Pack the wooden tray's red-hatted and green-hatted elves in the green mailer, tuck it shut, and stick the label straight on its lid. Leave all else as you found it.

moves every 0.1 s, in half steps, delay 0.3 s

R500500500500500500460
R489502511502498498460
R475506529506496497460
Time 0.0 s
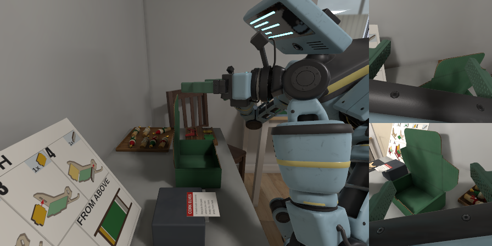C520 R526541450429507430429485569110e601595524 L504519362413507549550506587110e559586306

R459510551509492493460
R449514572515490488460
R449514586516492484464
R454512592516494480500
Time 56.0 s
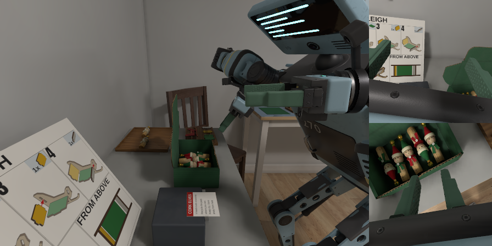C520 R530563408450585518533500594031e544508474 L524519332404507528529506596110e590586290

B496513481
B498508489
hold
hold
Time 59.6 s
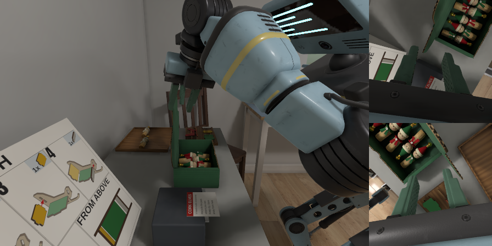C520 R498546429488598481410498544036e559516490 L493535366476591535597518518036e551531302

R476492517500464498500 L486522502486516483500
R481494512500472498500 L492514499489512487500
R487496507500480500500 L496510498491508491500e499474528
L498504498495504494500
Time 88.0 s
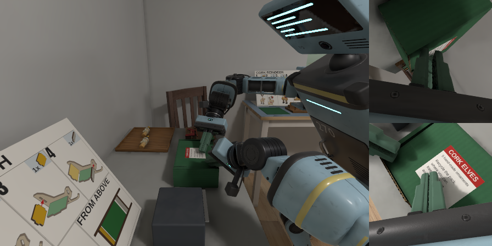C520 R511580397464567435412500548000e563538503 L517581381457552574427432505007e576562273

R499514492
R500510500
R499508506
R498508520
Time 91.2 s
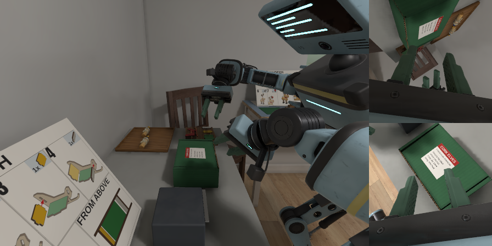C520 R519555416464567435412500548040e577527518 L524562368458554573426433506040e584550263

hold
hold
hold
hold
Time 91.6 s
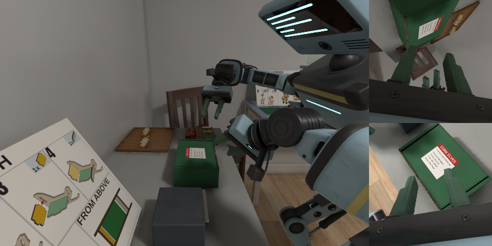C520 R519555416464567435412500548040e577527518 L524562368458553573426433506040e584550263

done
